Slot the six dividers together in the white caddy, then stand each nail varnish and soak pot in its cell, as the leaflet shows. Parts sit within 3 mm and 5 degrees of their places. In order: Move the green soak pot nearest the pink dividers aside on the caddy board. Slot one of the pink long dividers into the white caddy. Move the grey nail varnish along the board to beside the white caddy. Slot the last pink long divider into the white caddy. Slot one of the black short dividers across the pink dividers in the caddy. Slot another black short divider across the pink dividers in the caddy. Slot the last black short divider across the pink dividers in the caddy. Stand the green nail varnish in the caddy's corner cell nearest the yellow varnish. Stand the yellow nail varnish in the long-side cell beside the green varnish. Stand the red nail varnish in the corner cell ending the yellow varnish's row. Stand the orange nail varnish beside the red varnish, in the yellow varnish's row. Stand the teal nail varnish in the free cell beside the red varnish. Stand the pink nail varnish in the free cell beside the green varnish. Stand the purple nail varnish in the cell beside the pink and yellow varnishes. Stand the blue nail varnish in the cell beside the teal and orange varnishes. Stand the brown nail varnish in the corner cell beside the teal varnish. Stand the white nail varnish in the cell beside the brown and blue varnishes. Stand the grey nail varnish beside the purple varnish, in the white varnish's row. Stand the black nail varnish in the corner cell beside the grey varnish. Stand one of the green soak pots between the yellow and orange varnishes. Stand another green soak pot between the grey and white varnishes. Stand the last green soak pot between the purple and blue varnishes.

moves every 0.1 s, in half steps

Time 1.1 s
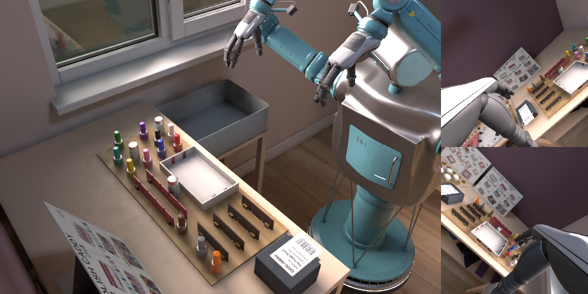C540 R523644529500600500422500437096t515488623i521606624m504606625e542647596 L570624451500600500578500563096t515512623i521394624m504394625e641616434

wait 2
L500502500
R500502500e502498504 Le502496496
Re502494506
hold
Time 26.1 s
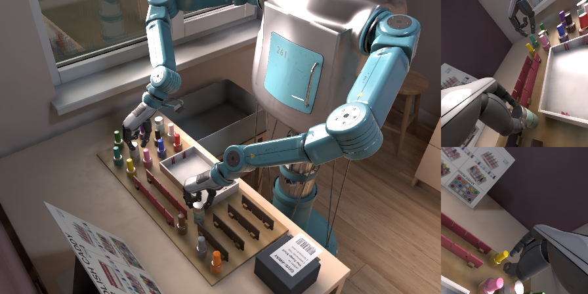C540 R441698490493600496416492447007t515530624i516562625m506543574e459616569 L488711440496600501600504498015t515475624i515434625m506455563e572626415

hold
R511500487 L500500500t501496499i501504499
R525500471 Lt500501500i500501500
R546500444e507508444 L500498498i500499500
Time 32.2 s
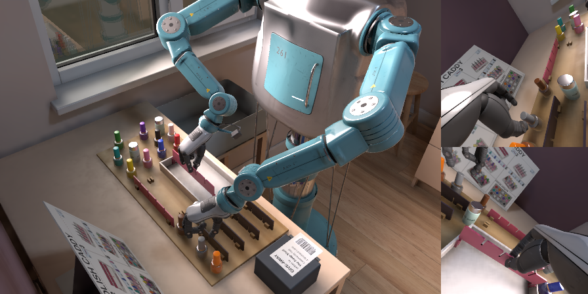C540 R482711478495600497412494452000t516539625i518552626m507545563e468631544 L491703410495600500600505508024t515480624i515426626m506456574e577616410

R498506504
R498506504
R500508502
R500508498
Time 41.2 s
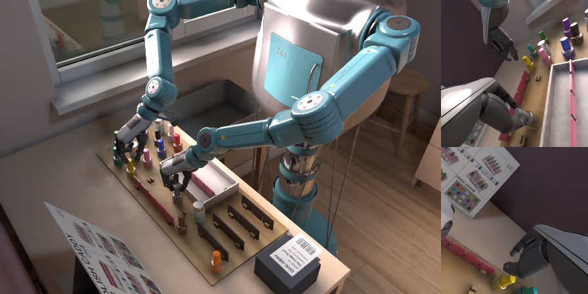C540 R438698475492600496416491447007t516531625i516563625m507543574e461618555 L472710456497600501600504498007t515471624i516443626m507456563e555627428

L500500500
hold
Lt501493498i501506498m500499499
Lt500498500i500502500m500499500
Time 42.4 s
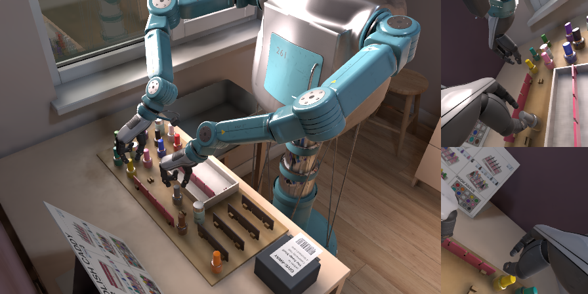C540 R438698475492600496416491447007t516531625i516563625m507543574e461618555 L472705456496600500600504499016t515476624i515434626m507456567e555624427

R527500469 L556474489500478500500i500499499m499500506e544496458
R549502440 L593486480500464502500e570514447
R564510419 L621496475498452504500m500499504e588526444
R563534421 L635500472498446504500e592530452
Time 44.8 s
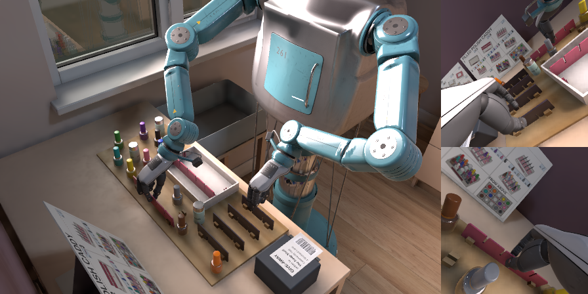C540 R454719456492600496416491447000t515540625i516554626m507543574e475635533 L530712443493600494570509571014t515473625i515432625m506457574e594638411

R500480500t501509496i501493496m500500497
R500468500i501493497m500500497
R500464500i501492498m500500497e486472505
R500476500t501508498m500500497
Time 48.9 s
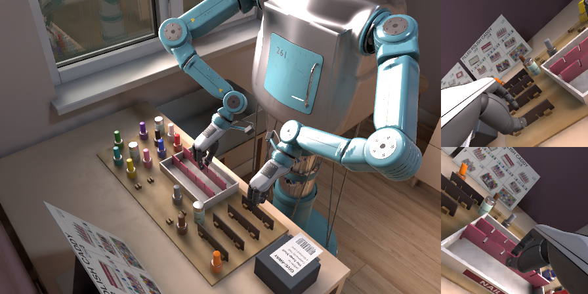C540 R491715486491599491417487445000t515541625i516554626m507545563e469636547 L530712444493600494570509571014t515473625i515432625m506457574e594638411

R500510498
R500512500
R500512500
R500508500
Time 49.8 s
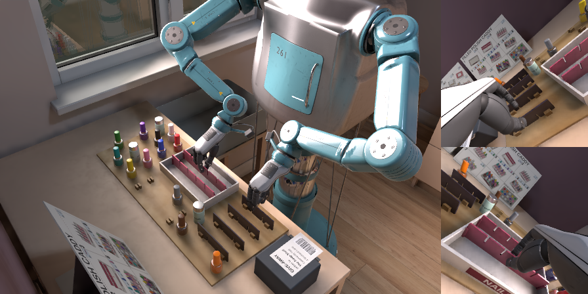C540 R491718485491599492417487445000t515541624i516554626m507545563e470639549 L530712443493600494570509571014t515473625i515432625m506457574e594638411

Re521564561 L500500502
Re527564559
Re535562557
Re540560552
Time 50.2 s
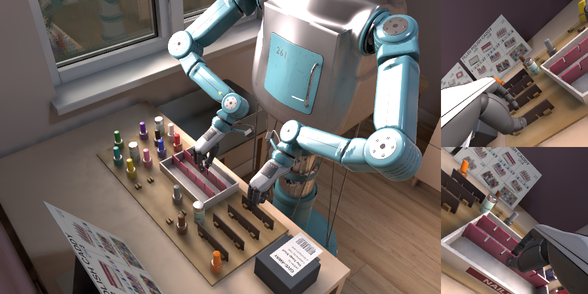C540 R491718486491599492417488445000t515541624i516554626m507545563e475653561 L530712444493600494570509571014t515473625i515432625m506457574e594638411

Re546558548
Re552556544
Re556552540
Re562550535
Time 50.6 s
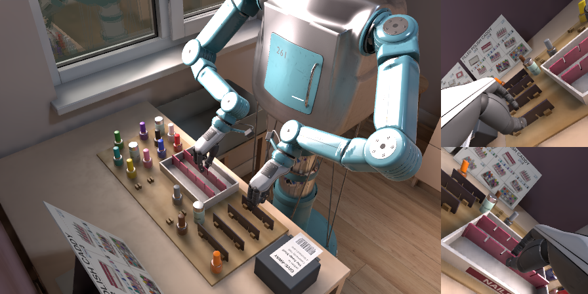C540 R491718486491599492417488445000t515541624i516554626m507545563e486664570 L530712444493600494570509571014t515473625i515432625m506457574e594638411

R500500498e567548531
Re575546527
Ri501491497m500501500e579542522
Re583538516
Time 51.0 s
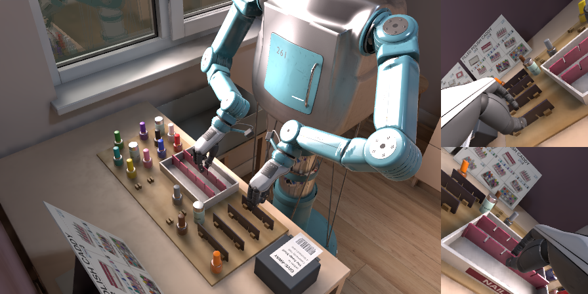C540 R491718485491599492417488445000t515541625i516554626m507545563e501673575 L530712444493600494570509571014t515473625i515432625m506457574e594638411

Re589534512
R500500500t501505498i501495498e578524506 L500508500t500495500i500504500
Rt500501500i500499500e544512502 L500526500t500494500
R500500500t500499500i500501500m500499500 L502538500i500504500
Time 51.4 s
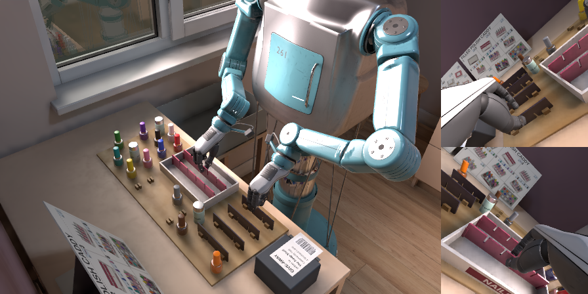C540 R491718486491599491417488445000t515540625i516555626m507545563e515678577 L530715444493600494570509571008t515469625i515435625m506457574e594639412

Rt500499500i500502500 L502534500500500498500t500495500i500504500
Rt500498500i500502500 L500520500t499495500i500504500
R500498500t500497500i499503500 L500510500t500495500i501504500
R500490500t500492500i499507500m500500502 Lt500495500i501505500
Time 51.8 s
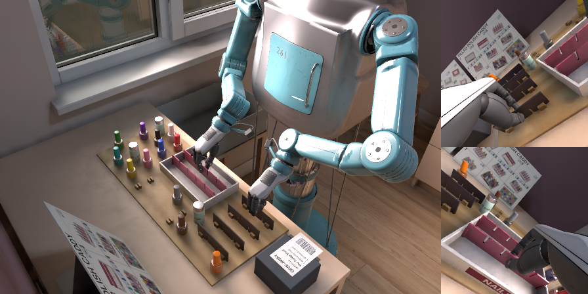C540 R491717486491599491417487445000t515537625i516557626m507545563e515679577 L530719444494600494570508571000t515464625i516440625m506457574e593642413

R500470500t500488500i499511500m500500504 L500500500t500495500i500505500
R496446500t500488500i499510500m500497506 Lt500495500i500505500
R486424505500498500500m499499507 Lt500500499i500505500
R467422514502494500500 Li501505500
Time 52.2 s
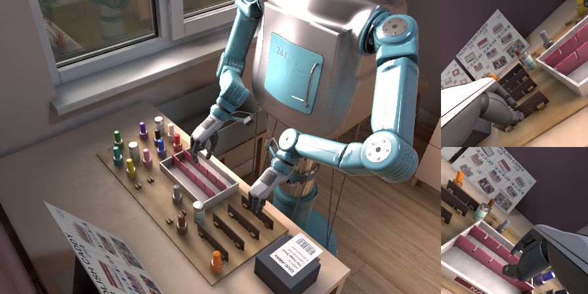C540 R489705486491599491418487445015t515525625i515568626m506543570e514678576 L531719444494600494570508571000t515462625i516445626m506457574e593642413

R433450531504488498500m500501504 Lt500496499i500503500
R402480544504482498500e422464556 L500496500t501491498i501504498m500500499
R382494553502478498500m500500502 L500486502t501488497i501506497m500500497
R376498556504476498500m500500502 L500476500
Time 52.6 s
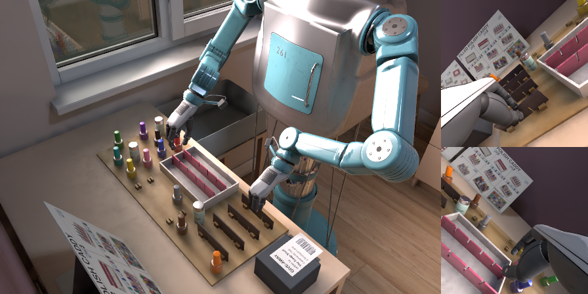C540 R468700496493599493426490433016t515524625i515569626m506543573e499671586 L531717444494600494570508571000t515459624i516446625m506456573e594641413

R374500556504476498500 L498466500i501508497m500500497
R374500556504476498500 L500468498t501492498m500500497
R374498556502476498500 L500482500m500500497
R374498556502476498500 L500494500m500500497
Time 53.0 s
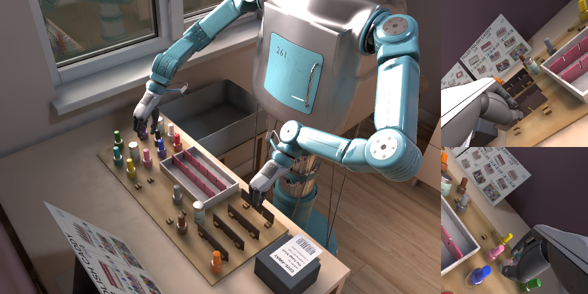C540 R442700508495600494439493421017t515524625i515569626m507543574e485658597 L530712444494600494570508571000t515459625i516445625m506456569e594639412

R376500556504476498500
R384498553504478498500 L500500500m500500497
R406498542502482500500
R435504529500488500500
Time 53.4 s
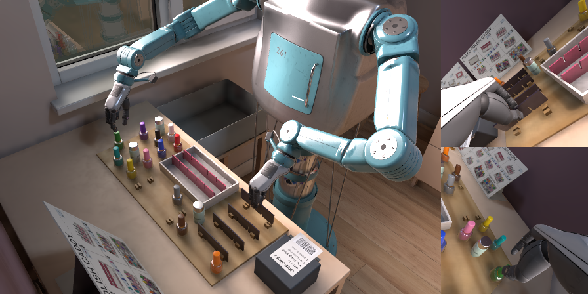C540 R420700518497600496451495413017t515524625i515569626m507543574e476647598 L530712444494600494570508571000t515459625i516445625m506456566e594639412

R469516515500494500500 Li501508497m500500497
R490520504
R500514500
Lm500499498
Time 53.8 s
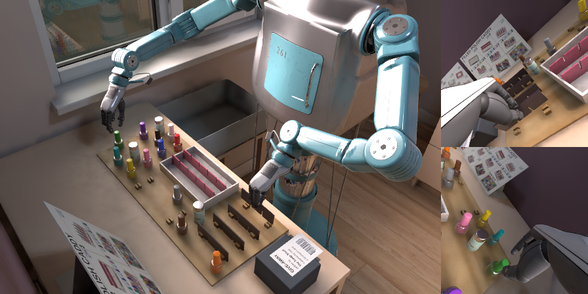C540 R417703520497600496452495412017t515524625i515569626m507543574e476647597 L530712444494600494570508571000t515459625i516445625m506456564e594639412

hold
hold
R500500500 L492480504500510500500e494482492
L481460513500522500500e491468486
L467454524500542500500e491458482
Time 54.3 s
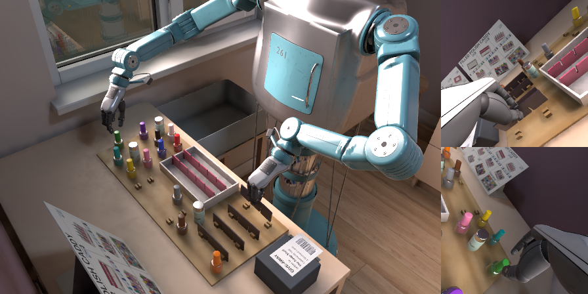C540 R417703520497600496452495412017t515524625i515569626m507543574e476647597 L529708445494600494575508565000t515459625i516445625m506455562e593636410

L457462530500558500500e489456484
L451478534500568500500e485456487
L450492536500572502500e480460493
L450500538500572502500e470462497
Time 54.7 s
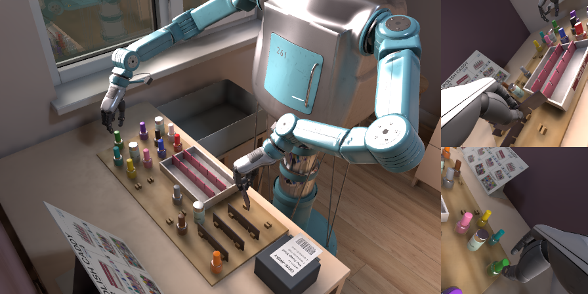C540 R417703520497600496452495412017t515524625i515569626m507543574e476647597 L519703452491600497597509524000t515459625i516445625m506455562e590627408

L448500538500572500500e456460502
L448500536500572500500e444454507
L448500536500572502500e431446515
L448500538500572502500
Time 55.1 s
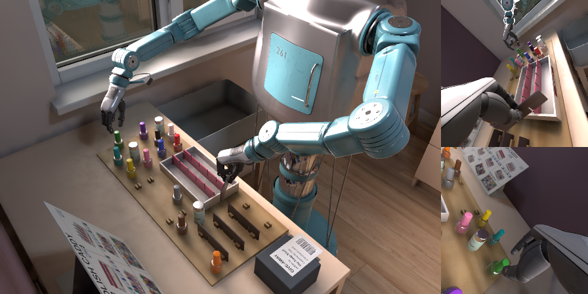C540 R417703520497600496452495412017t515524625i515569626m507543574e476648597 L508704460491600501596509472000t515459625i516445625m506455562e578617409

L448498538500570500500
L453498534500562500500
L463498528502552500500
L479498517502532500500
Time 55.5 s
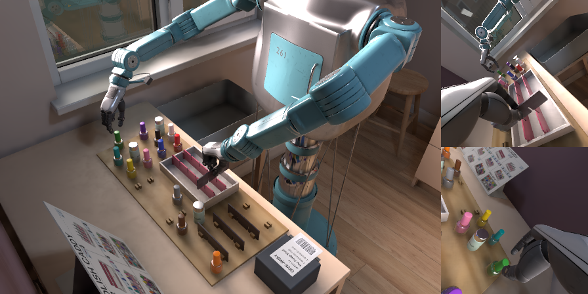C540 R417703520497600496452495412017t515524625i515569626m507543574e476648597 L498704467492600505573510433000t515459625i516445625m506455562e559606420

L490500508500514500500
L498510502500504500500
L500516500
L500514500
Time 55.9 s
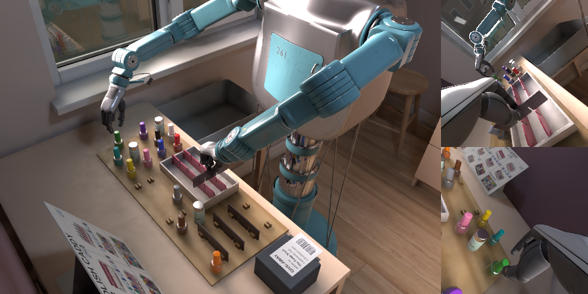C540 R417703520497600496452495412017t515524625i515569626m507543574e476648597 L497705468492600506569510428000t515459625i516445625m506455562e557606423

hold
hold
hold
hold
L500502502498500498500
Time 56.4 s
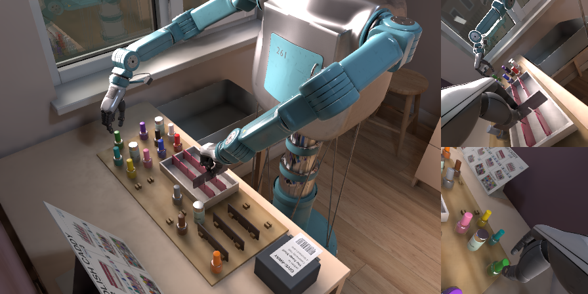C540 R417703520497600496452495412017t515524625i515569626m507543574e476648597 L497706468492600506569510428000t515459625i516445625m506455562e557607423

L500506502
L500510502
L500512500
L500510500
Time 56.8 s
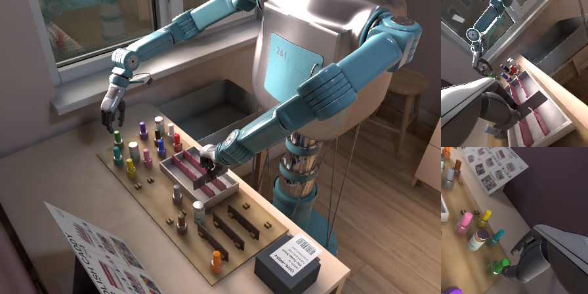C540 R417703520497600496452495412017t515524625i515569626m507543574e476648597 L497708468493600505569508428000t515459625i516445625m506455562e556608423

L500512500
L500512500
L500512500
L500512500
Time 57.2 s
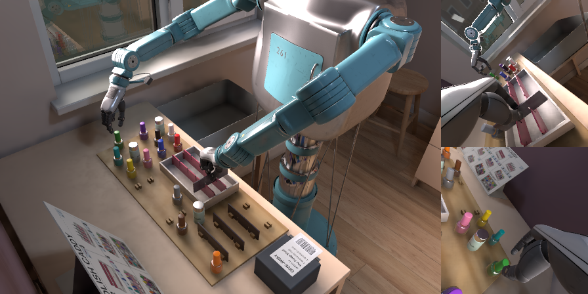C540 R417703520497600496452495412017t515524625i515569626m507543574e476648597 L497710469493600505569508428000t515459625i516445625m506455562e556610424

L500512500
L500512500
L500510500
L500510500
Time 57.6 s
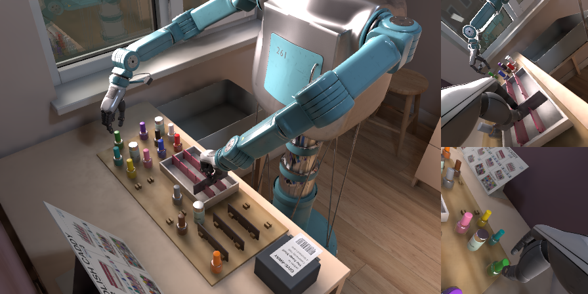C540 R417703520497600496452495412017t515524625i515569626m507543574e476648597 L497713469493600505569508428000t515459625i516445625m506455562e556613424

L500512500
L500512500
L500512500
L500512500
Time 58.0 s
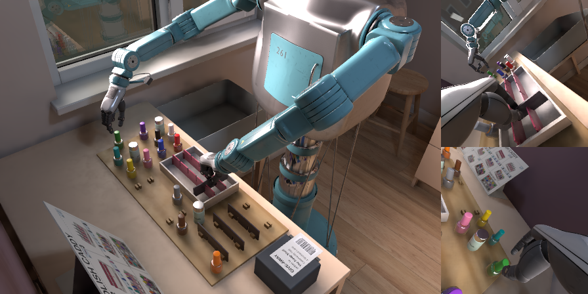C540 R417703520497600496452495412017t515524625i515569626m507543574e476648597 L497715469493600505569508428000t515459625i516446625m506455562e556615424

L500512500
L500512500
L500512500
hold
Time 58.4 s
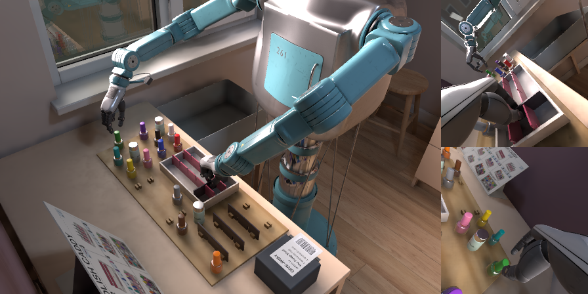C540 R417703520497600496452495412017t515524625i515569626m507543574e476648597 L497718468493600505569508428000t515459625i516446625m506455562e556617425

hold
L500500500
hold
Li501506498
Lt501496499i501503499
L500498500t500501500i500499500
hold
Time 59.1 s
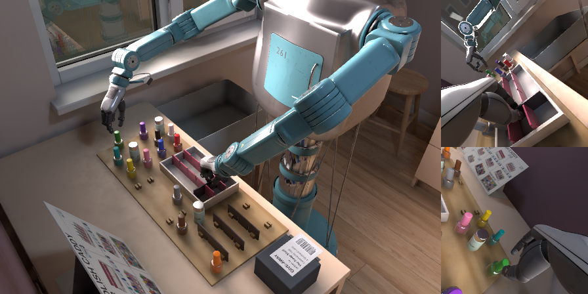C540 R417703520497600496452495412017t515524625i515569626m507543574e476648597 L497718469493600505569508428000t515459625i516444626m506455562e556617425

Lt500502500i500499500
Lt500502500i499498500
L500498500t500504500i499496500
L500486500t500508500i499493500m500501505
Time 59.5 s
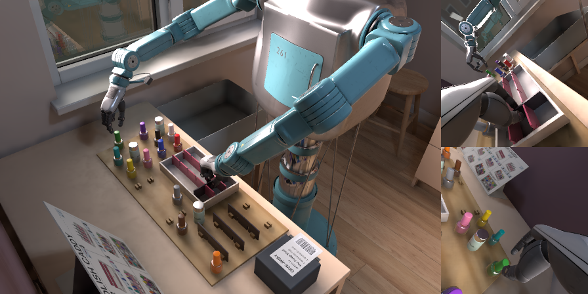C540 R417703520497600496452495412017t515524625i515569626m507543574e476648597 L497718469493600505569508428000t515462625i516442626m506455562e556617425

L500468500i499495500m500501504
L502460498500498500500m500501508
L504464494500494500500i500499500m500500504
L509476484500478500500
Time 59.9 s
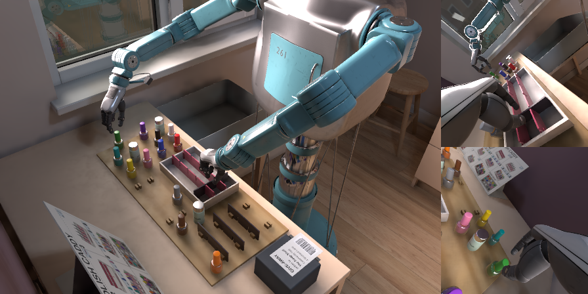C540 R417703520497600496452495412017t515524625i515569626m507543574e476648597 L498711468493600505570509430007t515469625i515437626m506457569e557611423

L519490473500462500500m500500502
L528500463502446500500m500500502
L532500455502438500500m500500502
L534500450500434500500m500500502e594562462
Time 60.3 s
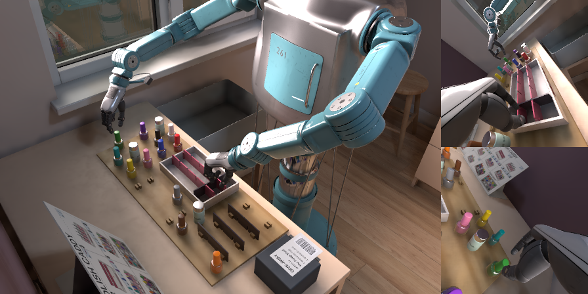C540 R417703520497600496452495412017t515524625i515569626m507543574e476648597 L502709461492600503591509459007t515469625i515437626m506456571e572618413

L534500450500432502500m500500502e583558476
L534500450500430502500m500500502e569552487
L534502450500430500500e556544495
L534502450500432500500e542536500
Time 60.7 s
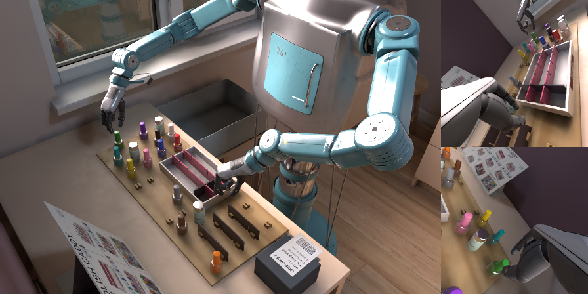C540 R417703520497600496452495412017t515524625i515569626m507543574e476647597 L510709450491600499599509508007t515469625i515437626m507457574e587629409

L534502452500432500500e530530503
L534500452500432500500e520528505
L532500453500434500500e514524507
L528502459500444500500e506520508
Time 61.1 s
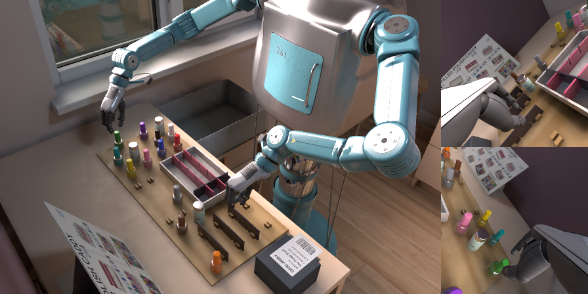C540 R417703520497600496452495412017t515524625i515569626m507543574e476647597 L517709440492600496584509554007t515469625i515437626m507457574e592635410

L523502469500458500500
L513508481498474500500
L504518494
L500516500500498498500
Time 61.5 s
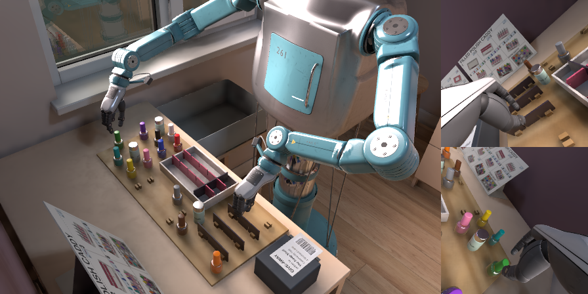C540 R417703520497600496452495412017t515524625i515569626m507543574e476647597 L520711435493600494570509571007t515469625i515437626m507457574e593638411

L500508500
L500502500500500500500
hold
Lt500497500i500502500
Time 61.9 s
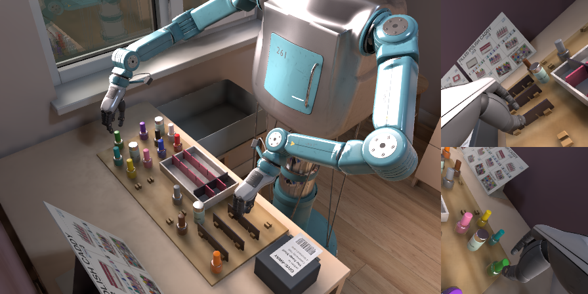C540 R417703520497600496452495412017t515524625i515569626m507543574e476647597 L520712435493600494570509571007t515469625i515437626m507457574e593639412

L500514500t500493500i500506500
L500532498
L502538498t500494500i501506500
L500528500t500494500i501506500
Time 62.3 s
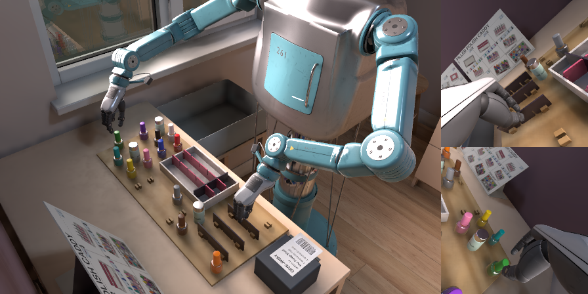C540 R417703520497600496452495412017t515524625i515569626m507543574e476647597 L520717435494600494570509571000t515463625i516443626m507457574e592641413

L500516502t500494500i501506500
Lt500496499i500503499
Lt501493497i501505497m500500499
R500500500 Lt501491496i501507496m500500497
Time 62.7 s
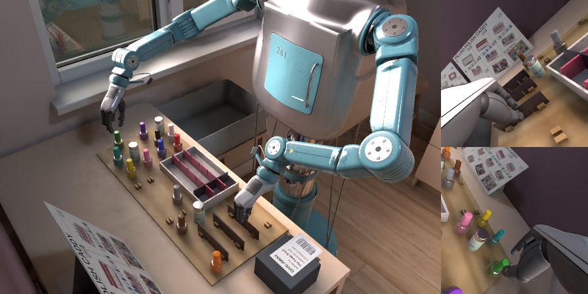C540 R417703520497600496452495412017t515524625i515569626m507543574e476647597 L520719435494600494570509571000t514460625i516446626m507456574e592642414

L500494498e496490496
L500482498t501491497i501508498m500500497
L500470500m500500497
L498464500m500500497
